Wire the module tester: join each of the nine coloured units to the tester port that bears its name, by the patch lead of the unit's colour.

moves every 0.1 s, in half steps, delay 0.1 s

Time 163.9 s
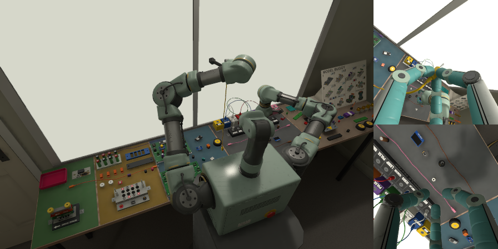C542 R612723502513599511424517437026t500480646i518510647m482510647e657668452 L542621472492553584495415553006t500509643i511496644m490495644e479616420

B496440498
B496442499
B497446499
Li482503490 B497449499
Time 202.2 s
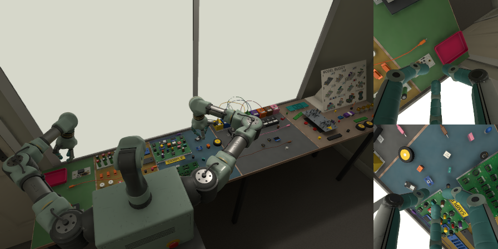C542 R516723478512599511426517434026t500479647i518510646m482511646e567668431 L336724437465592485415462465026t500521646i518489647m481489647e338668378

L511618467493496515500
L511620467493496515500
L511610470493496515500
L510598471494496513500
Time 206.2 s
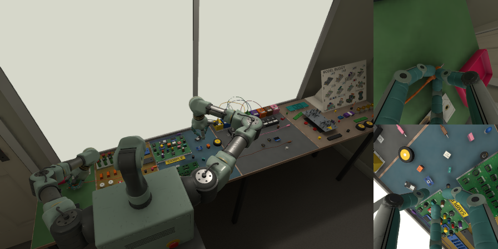C542 R516723478512599511426517434026t500479647i518510646m482511646e567668431 L331769425440575472432434468004t500507643i511497645m489497645e346696380

L499496497m517505490
L501486498502500497500
L501472498504500493500
L503454499506500490500t500496498i482504490m518504490
L504444498506500487500
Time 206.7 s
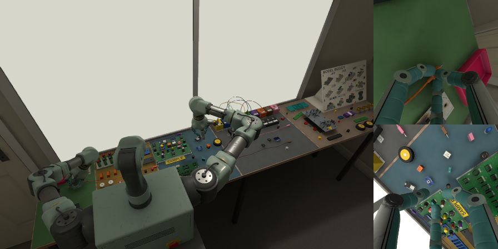C542 R516723478512599511426517434026t500479647i518510646m482511646e567668431 L332767425442577473431436467003t500507643i511497645m489497645e345695380

L504442500506500487500
L504452498505500489500
L503468499
Li481504490
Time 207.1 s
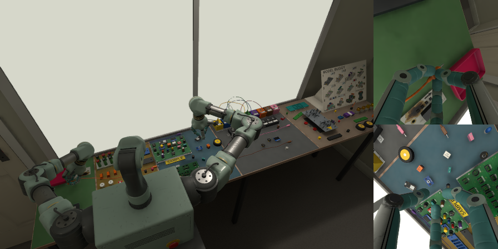C542 R516723477512599511426517434026t500479647i518510646m482511646e567668431 L332759426447581475426442466003t500507643i511497645m489497645e341689377

hold
Li481503489
Lm519504489
hold
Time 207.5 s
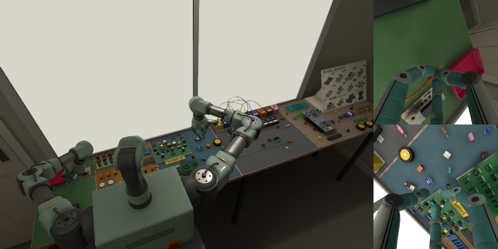C542 R516723478512599511426517434026t500479647i518510646m482511646e567668431 L332758426448582476426442465003t500507643i511497645m489497645e340687377

L499496497i481503490m519503490
L499494497t500497499
L501490498
L503486499
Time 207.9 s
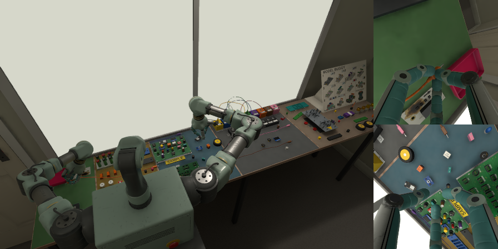C542 R516723478512599511426517434026t500479647i518510646m482511646e567668431 L332758426448582476426442465003t500506643i511497645m489496645e340687377

L506478501i481503489
L508470502
L512460503500502500500t500498499m519503489
L514450504502506501500e500480507
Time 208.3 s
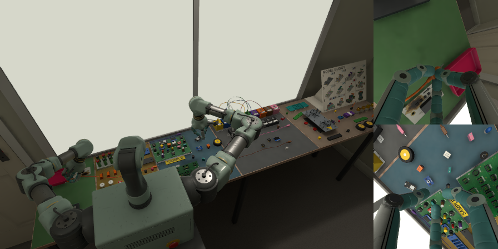C542 R516723478512599511426517434026t500479647i518510646m482511646e567668431 L333755426448582476426442465003t500506643i511496645m489496645e340686377

L519440507502514504500
L521430508503524507500
L527422509503534507500t500499499i480503489
L530414511504540509500
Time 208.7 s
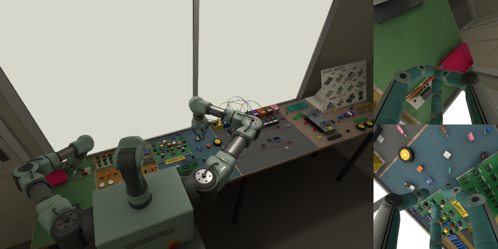C542 R516723478512599511426517434026t500479647i518510646m482511646e567669431 L336745428444581481424441471003t500506643i511496645m489496645e339681377

L537404513505544510500
L542396516505546510500
L550390518505546510500t500499500
L555384522505546510500
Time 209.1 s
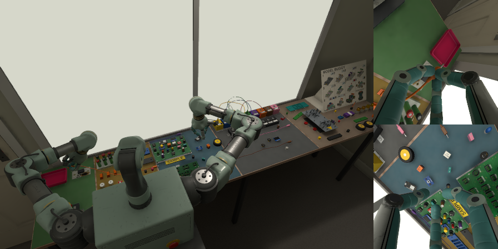C542 R516723478512599511426517434026t500479647i518510646m482511646e567668431 L342730431437578499423438489003t500507643i511496645m489496645e338672377

L561382523505544510500e513438513
L564380525505542510500i480502489e518440516
L571384526504540509500m520503489e525436520
L574386528504540509500e537422525
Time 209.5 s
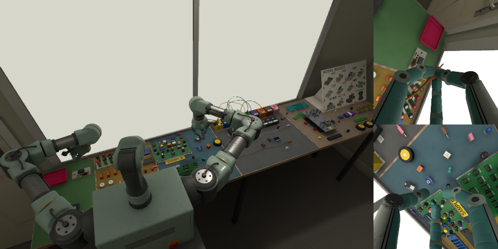C542 R516723478512599511426517434026t500479647i518510646m482511646e567668431 L352711436435574517426433506004t500507643i511496645m489496645e339660378

L580390530504538509500e541420525
L585392530504536509500
L589398531504536509500t501500500
L594404531505538508500
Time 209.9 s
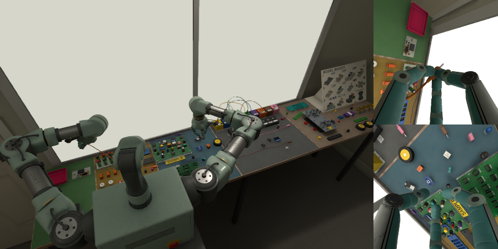C542 R516723478512599511426517434026t500479647i518510646m482511646e567668431 L365693442436570532432429520003t500507643i511496645m489496645e345647381

L597408533505538508500
L601414533505538508500e554472535
L605416535504538509500
L606420534504538509500e559472534
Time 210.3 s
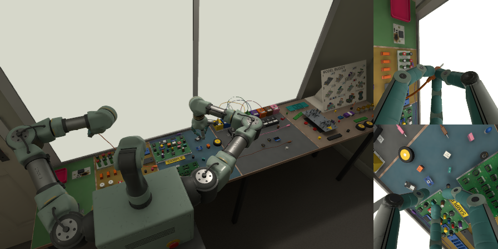C542 R516723478512599511426517434026t500479647i518510646m482511646e567668431 L382678448442566547441426532004t500507643i511496645m489496645e353638385

L608422535505540508500t500501501e560474532
L606426534506540509500e559480531
L606428534506540509500e557500537
L604430533506540509500
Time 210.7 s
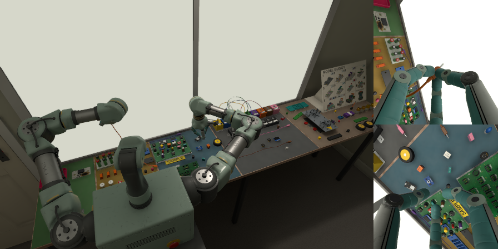C542 R516723478512599511426517434026t500479647i518510646m482511646e567668431 L400666455450562561453422542004t500507644i511496645m489496645e363633390

L602432532505538508500
L601432531505536508500
L596430528505536508500m521503488
L590428524505536508500e559518534
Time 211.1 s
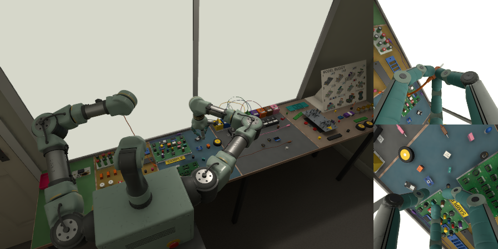C542 R516723478512599511426517434026t500479647i518510646m482511646e567668431 L417655461462559571466419548004t500507644i511496645m489496645e373633396

L584426520505536508500e553524532
L574426517505536508500e552524529
L564426513505534508500e548520525
L557430511505530508500
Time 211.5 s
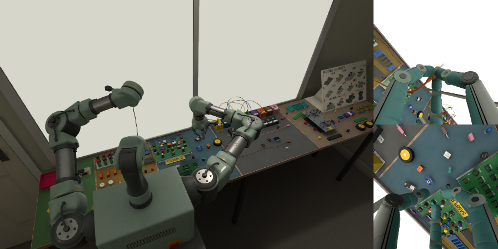C542 R516723478512599511426517434026t500479647i518510646m482511646e567668431 L431643465474556579480417552004t500507644i511496645m489496645e382634400

L549434508504524505500i479502488
L544436505505516503500
L537442504
L532446501
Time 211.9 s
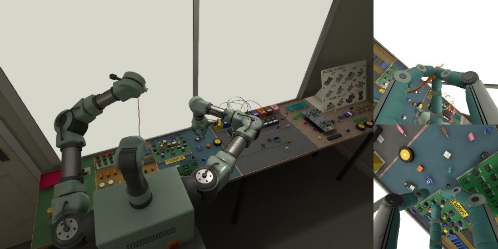C542 R516723478512599511426517434026t500479647i518510646m482511646e567668431 L440633467483554583489416553004t500507644i511496645m489496645e389634402

L523452500
L516456496500500500500
L509464496
L504470493
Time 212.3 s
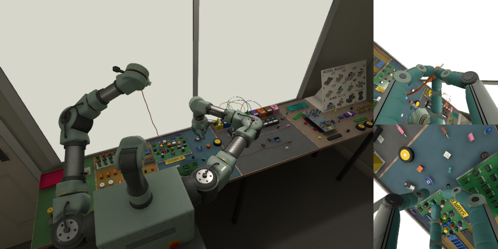C542 R516723478512599511426517434026t500479647i518510646m482511646e567668431 L444625468484553583490415552004t500507644i511496645m489496645e395630402

L501478494
hold
Lt500501500
L499496495
